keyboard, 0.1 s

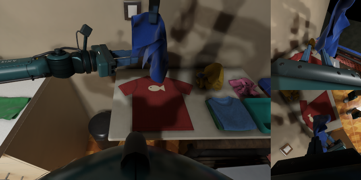R 45 114 351, 5 95 29, -24 30 -92, 3. L -12 244 370, 90 14 40, 41 0 -91, 33. Base. Head 0 48. Camera 1408, 0 74 67, 100 0 0

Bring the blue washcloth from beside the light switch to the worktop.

L> d3 f1 w1
